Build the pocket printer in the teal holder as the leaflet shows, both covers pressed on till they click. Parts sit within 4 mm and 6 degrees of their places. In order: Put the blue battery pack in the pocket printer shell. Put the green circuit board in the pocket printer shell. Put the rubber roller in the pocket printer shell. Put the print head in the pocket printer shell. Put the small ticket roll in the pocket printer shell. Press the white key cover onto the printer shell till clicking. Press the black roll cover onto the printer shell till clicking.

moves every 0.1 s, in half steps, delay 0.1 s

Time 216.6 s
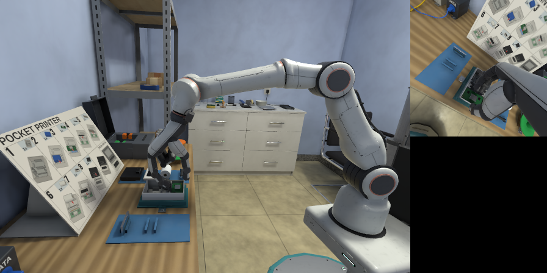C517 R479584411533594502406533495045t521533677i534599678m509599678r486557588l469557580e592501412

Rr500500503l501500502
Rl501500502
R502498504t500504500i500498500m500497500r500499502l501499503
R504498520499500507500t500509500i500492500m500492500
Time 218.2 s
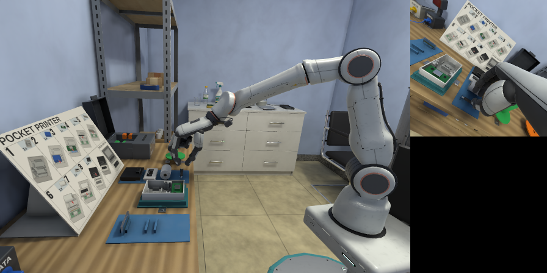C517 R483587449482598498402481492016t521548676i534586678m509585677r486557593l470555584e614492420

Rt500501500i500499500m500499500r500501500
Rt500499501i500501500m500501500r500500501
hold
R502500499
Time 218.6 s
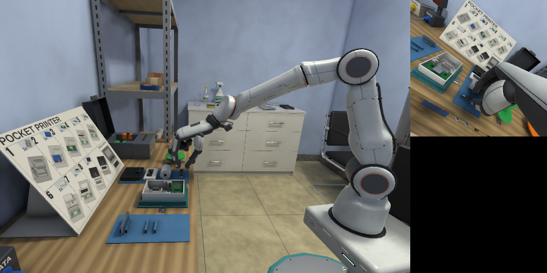C517 R483589449481598499402481492017t521548677i534586678m509585678r486557594l470556584e614492420

R502510499500502500500
R499522498
R497526497500502500500
R497524499500502500500
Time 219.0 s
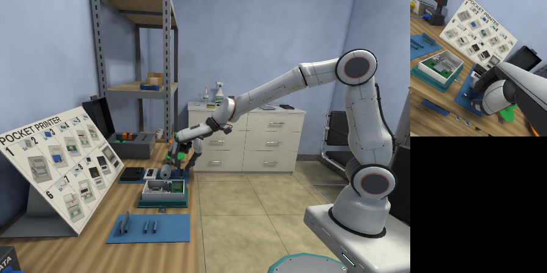C517 R482593449481598499402481493017t521548677i534586678m509586678r486557594l470556584e612493421

R497520499
R498516501
R500506500
hold
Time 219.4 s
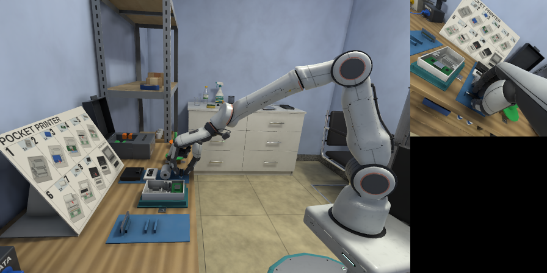C517 R481597449481598499402481494017t521548677i534586678m509586678r486557594l470556584e610493422

hold
R502500499t500506500i500495500m500496500
R500504500m500495500
Rt500506500i500494500m500495500
Rt500506500i500494500m500495500
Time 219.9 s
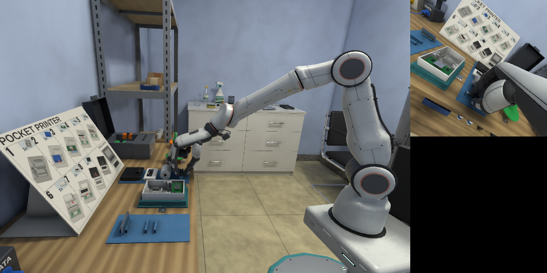C517 R481597449481598499402481494009t521552677i534582678m509582678r486557594l470556584e610493422

Rt500502499i500499500m500499500
Rt500508497i499497498m499497498r500500498l500500499
Rt501514495i498494497m499495497r500500496l501500496
Rt502518494i498492497m499493496r500500496
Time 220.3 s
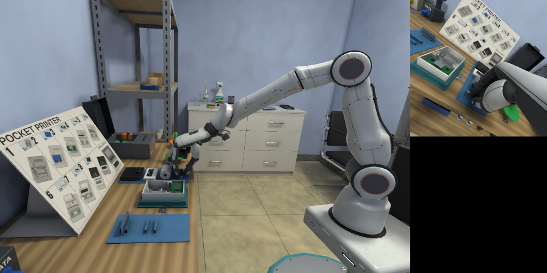C517 R481598449481598499402481494006t521553677i534580678m509581678r486557593l470556584e610493422

Rr500500496l501501496
Rm500493497r500500496l501501496
R502494499r500501496
R502476499r500501496l500501497
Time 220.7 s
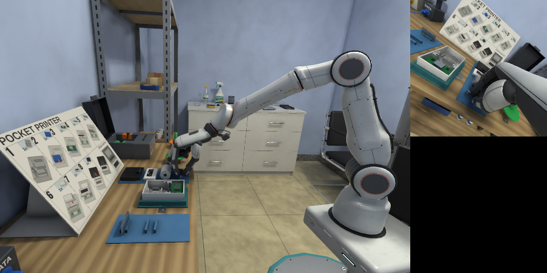C517 R481598449481598499402481494005t521554677i533580678m509580677r486557587l470557578e610493422

R500454496r500501496l500501497
R492438471503500497500
R483438442505500491500r500501496l500501497
R476460415507500486500
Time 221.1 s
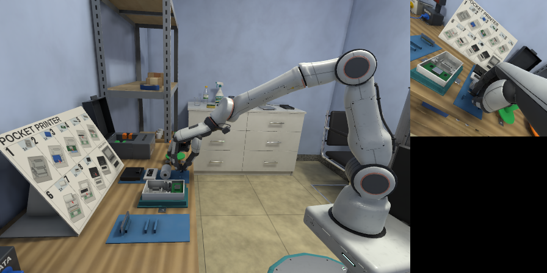C517 R480588445483599499402483494005t521554677i533580678m509580678r486558583l470558575e613492418

R472484401509502485500
R470500395508502483500r499502499l500501499
R470498397509500485500
R475500413508500488500
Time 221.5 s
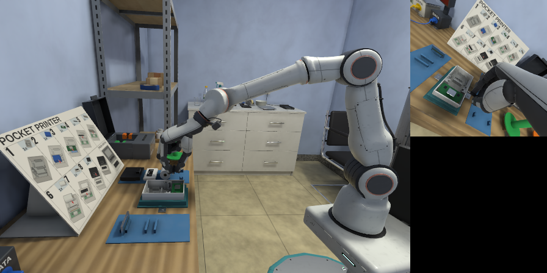C517 R474585424495600505400495494005t521554677i533580678m509580678r486559580l469559573e607494413

R480504434505500491500t501516495r500502499
R489514459502500495500
R496518480501500497500
R499512494
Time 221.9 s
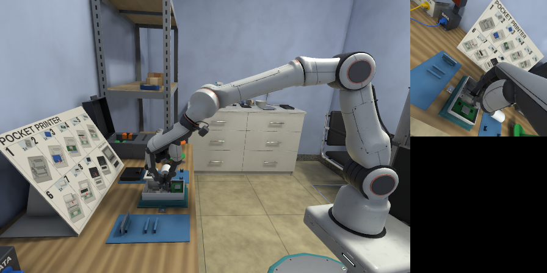C517 R470587411501600509400502494005t521554677i533580678m509580678r486561579l469559572e602496410

R502504499498500501500
hold
hold
hold
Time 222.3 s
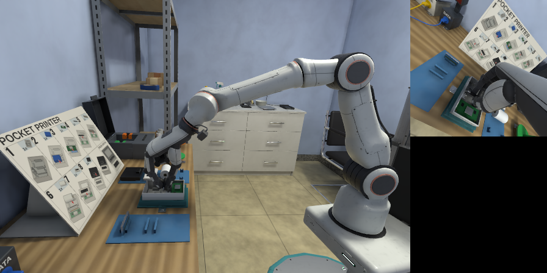C517 R470588410501600509400502494005t521554677i533580678m509580678r486561579l469559572e602496410

R503502501500498500500
R503508501500496500500
R503510501498496501500
R502510499
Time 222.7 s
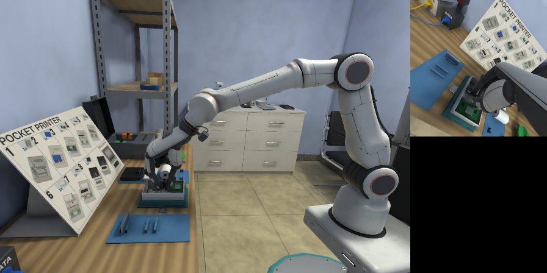C517 R471590410501600508400502492005t521554677i533580678m509580678r486561579l469559572e602496410

R502508499
R503504497
R503500497
R502502499494500501500
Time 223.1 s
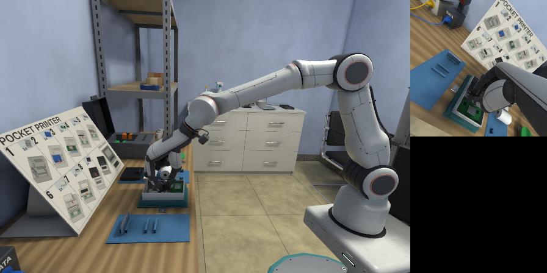C517 R471591410501600508400502492005t521554677i533580678m509580678r486561579l469559572e601496410

R502504504488500498500
R501506506488500498500
R500504504491500500500
hold
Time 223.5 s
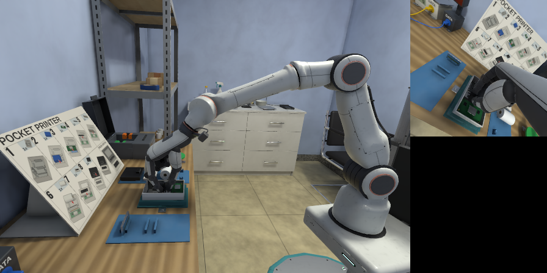C517 R470592410502600501400502491005t521554677i533580678m509580678r486561579l469559572e600497412

R503502501498500501500
R502498499503500501500
hold
hold
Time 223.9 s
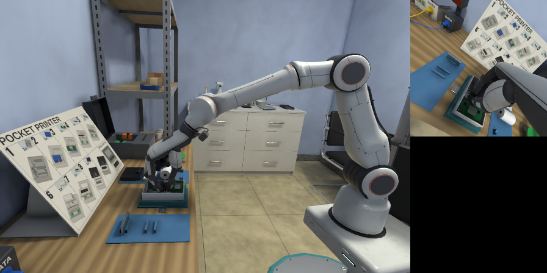C517 R470592410501600501400501491005t521554677i533580678m509580678r486561579l469559572e601496412

hold
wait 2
R502502499502500499500
R502504499
R502504499499498498500
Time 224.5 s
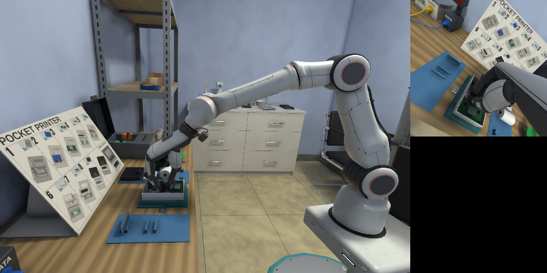C517 R470592410501600502400502492005t521554677i533580678m509580678r486561579l469559572e600497411

hold
R504504498
R505504498
R508504499
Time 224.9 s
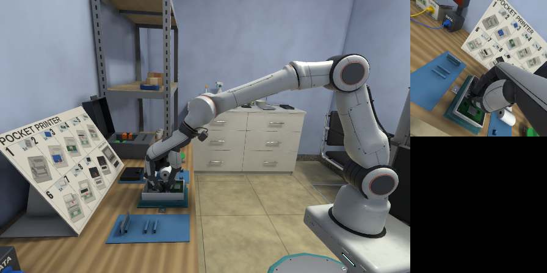C517 R470592410502600501400502491005t521554677i533580678m509580678r486561579l469559572e600497412

R509504500
R507504501
R503504503
R502504504
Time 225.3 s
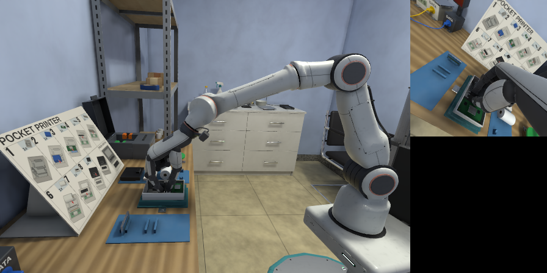C517 R471592410502600501400502491005t521555677i533580678m509581678r486561579l469559572e601496412

R501504502
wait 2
R504504500
hold
Rt503516494m499492496
hold
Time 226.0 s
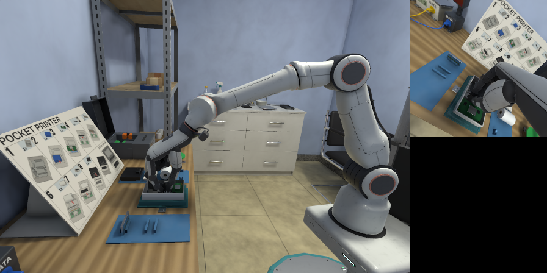C517 R471592410502600501400502491005t521554677i533580678m509581678r486561579l469559572e600496412

hold
R503502501
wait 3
R503504501
hold
hold
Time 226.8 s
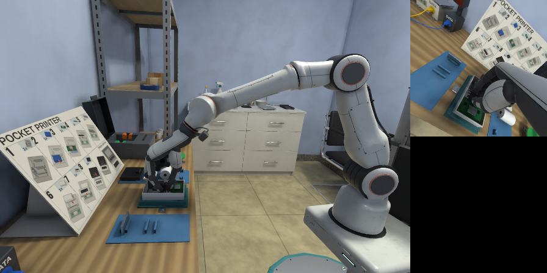C517 R471592410502600501400502491005t521554676i533580678m509580677r486561579l469559572e600497412

Rt501508498i499496499m500496499
R503502501t500501500i500500501m500499500
R502500499t500499500i500501500m500501500
R502500499t500498500i500502500m500502500
R503496501i500503499m500502499
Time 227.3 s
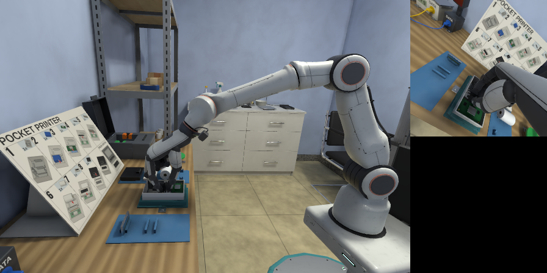C517 R470592410502600501400502491007t521553677i533581678m509582678r486561579l469559572e600497412

R503492501t500497500i500503500m500503500
R503484501t500496500i500502500m500502500
R502480499t500496500m500501500
R502472499m500499500r500499502l500499502
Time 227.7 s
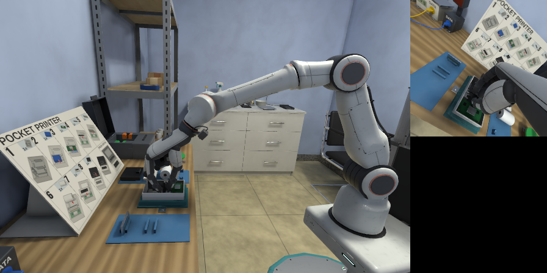C517 R471590410502600501400502491013t521550676i533584678m509584678r486561579l469559572e601496411

R502470499m500499500r500495505l500500504
R500476500m500500501r500499507l501498505
Rm500501500r500499505l501497508
Rr500500503
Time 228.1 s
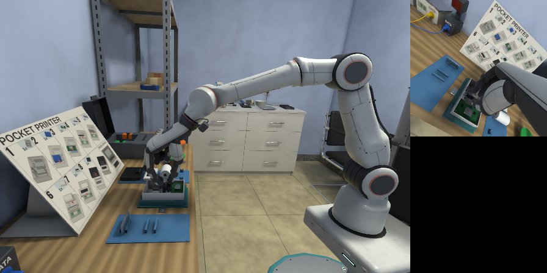C517 R470585410502600501400502491015t521548676i533584678m509584678r486558585l469558577e602496411

R503500501r499501505l500500504
R501498497t500497500i500503500m500503500r499501505l501500503
R492498482501502502500t500492500i500508500m500509500r500500503
R478500459t500492500i500508500r500499502
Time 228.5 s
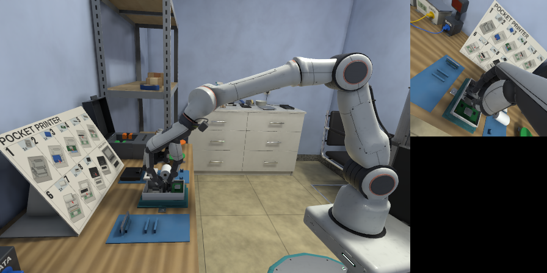C517 R470585409502600501400502491018t521547676i533586678m509586678r485559591l469556584e601496411

R463500435500502504500
R452498416499502507500r500499502
R449498409499502507500
R450498410500502509500
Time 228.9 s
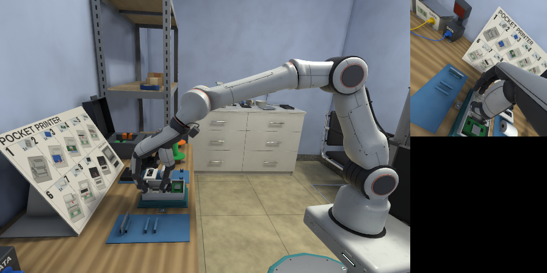C517 R461586394499600501400499493032t521540676i533593678m509593678r486558593l470556584e594500406

R457498423
R467500438499502507500
R475502458
R486502473
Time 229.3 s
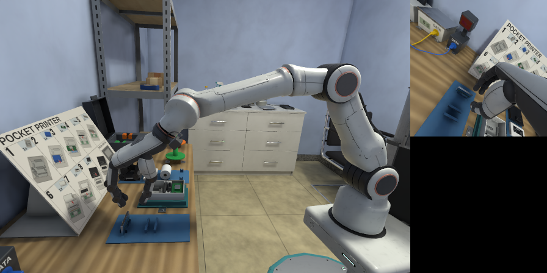C517 R452586379495600501400496494032t521540676i533593678m509593678r486557594l470556584e588505401

R493502488
R499500498499500503500
hold
R503496501
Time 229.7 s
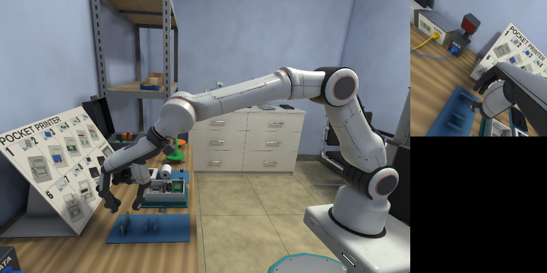C517 R450587376494600501400494494032t521540676i533593678m509593678r486557594l470556584e587505400

hold
hold
R502516488498500501500t500505500i500494500m500496500
R499532478
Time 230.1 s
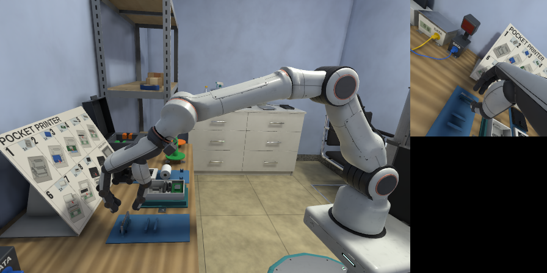C517 R450587375494600500400494494030t521541676i534592678m509593678r486557594l470556584e587505400

R501536482i500494500m500495500
R500524496t500504500i500494500m500495500
R501516502i500494500m500495500
R501510502t500504500i500494499m500495500
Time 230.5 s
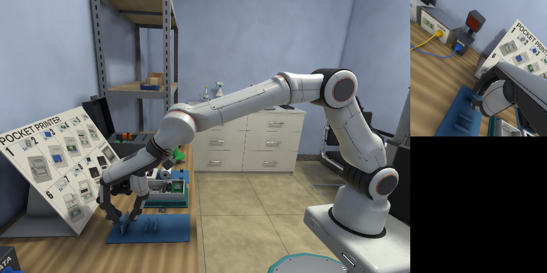C517 R450594373494600500400494494017t521547676i534583678m509586678r486557594l470556584e585507399

Rt500504500i500494499m500495500
Rt500504500i500495500m500495500
Rt500504500i500496500m500495500
Rt500504500i500496500m500495500
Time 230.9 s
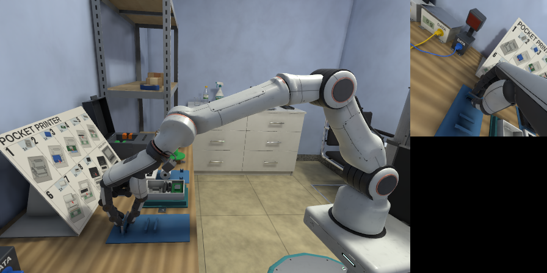C517 R450595373494600500400494494006t521551676i534577678m509580678r486557594l470556584e585507399

Rt500504500i500499500m500495500
Rt500499500m500495500
Rt501506498i499497499m500498499r500500499
Rt501513496i498493498m499496497r500500496l500500496
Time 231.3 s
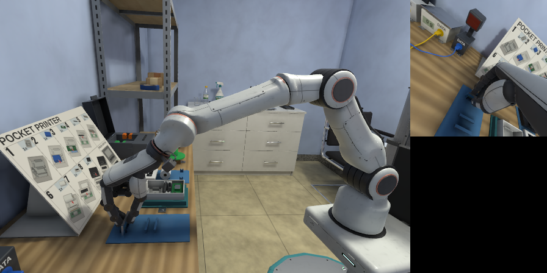C517 R450594373494600500400494494004t521551677i534576678m509576678r486557593l470556584e585507399

Rt502519494i498492497m499494496l501500496
Rr500500496l501501496
R501496502t502517494i498491496m500492496r500500496l501501496
R501478502r500501496
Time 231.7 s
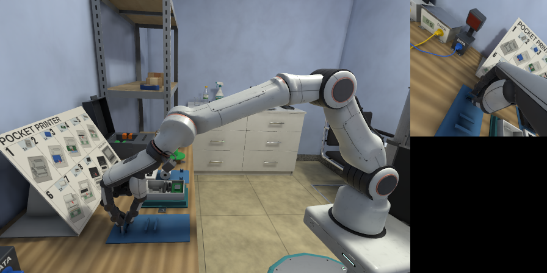C517 R450594373494600500400494494001t521554676i533576678m509576678r486557588l470557579e585507399

R503456503r500501496l500501497
R511436515499500498500i498491497m499492496r500501496l500501497
R519432533502500495500
R531452556502500490500r500501496l500501497
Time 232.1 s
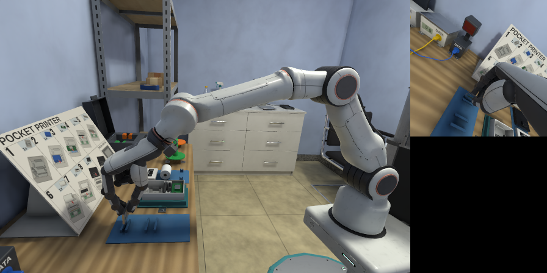C517 R452583376495600500400495494001t521554676i533576678m509576678r486558583l469558575e588504400

R543478573503500488500
R547496582503500486500
R549498581504500485500r499502499l500501499
R549500583504502485500
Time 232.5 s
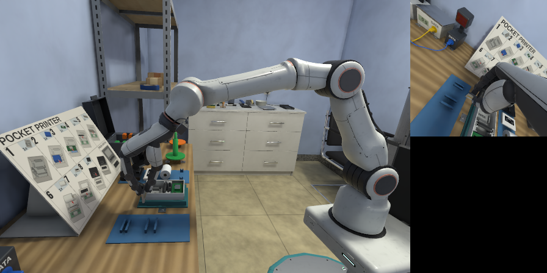C517 R462580393504600503400504494001t521554676i533576678m509576678r486559580l469559573e594500406

R546500580505502487500
R541502569503500488500
R532502554504500489500
R522506536
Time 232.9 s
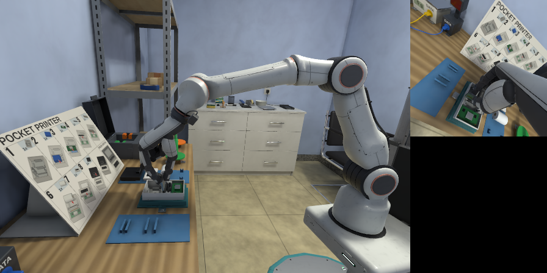C517 R471581408512599505401512495001t521554676i533576678m509576678r486560580l469560572e598498410

R513510520502500495500
R507506510
hold
R503498501
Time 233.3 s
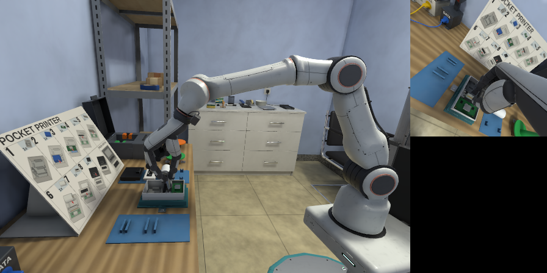C517 R472582411514599506401515495001t521554676i533576678m509576678r486560580l469560572e598498410

hold
hold
R502502499
R502508499501502502500
R502510499
